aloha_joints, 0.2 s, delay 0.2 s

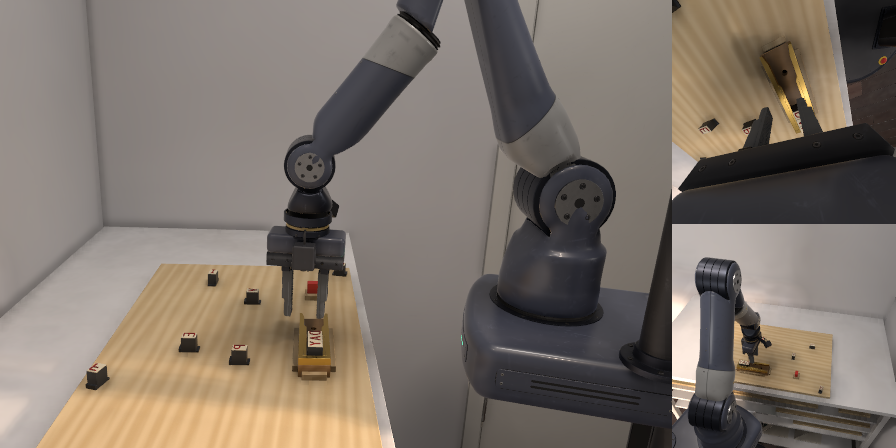R joints -15 35 108 0 37 95, 413 96 892, 1 0 -100, -98 -18 -1, 38. Torso joints 529. Base. Camera 188 870 1269, 22 -93 -29, -97 -24 4
[-0.265, 0.607, 1.882, -0.003, 0.642, 1.659, 0.34, 0.529, 0.000, 0.000, 0.000]

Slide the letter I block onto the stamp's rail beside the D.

[-0.063, 0.720, 1.632, -0.002, 0.781, 1.993, 0.34, 0.529, 0.000, 0.000, 0.000]
